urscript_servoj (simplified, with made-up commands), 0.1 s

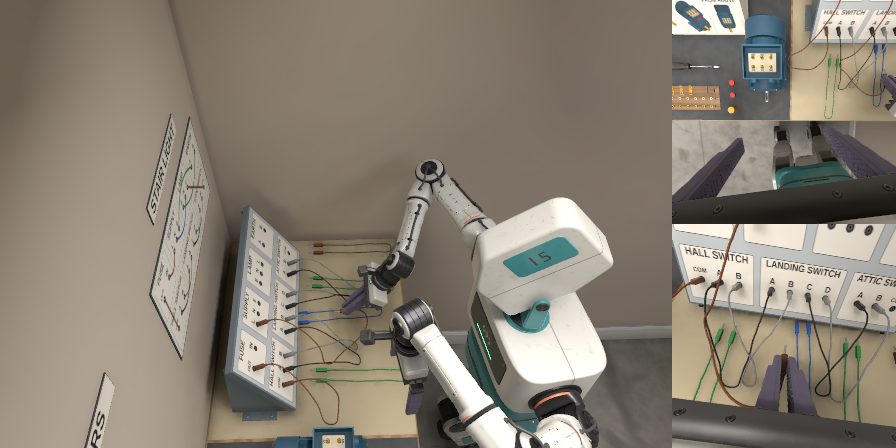R joints 91 80 -110 141 40 -70 81, 423 -312 931, 57 -8 -82, -15 -99 0, 10. L joints 138 23 -100 93 -45 98 -111, 365 74 1229, 0 0 -100, 0 -100 0, 128. Torso joints 388. Base. Camera 580 608 2427, -9 -64 -76, -99 17 -2
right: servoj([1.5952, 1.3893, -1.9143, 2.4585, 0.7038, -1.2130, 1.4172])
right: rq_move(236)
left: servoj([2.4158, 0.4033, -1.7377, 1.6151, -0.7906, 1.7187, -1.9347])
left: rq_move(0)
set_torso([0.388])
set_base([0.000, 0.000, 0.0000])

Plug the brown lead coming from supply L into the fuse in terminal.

right: servoj([1.7491, 1.3812, -1.7702, 2.4273, 1.1144, -1.3598, 1.2472])
right: rq_move(255)
left: servoj([2.4151, 0.4032, -1.7383, 1.6147, -0.7917, 1.7185, -1.9356])
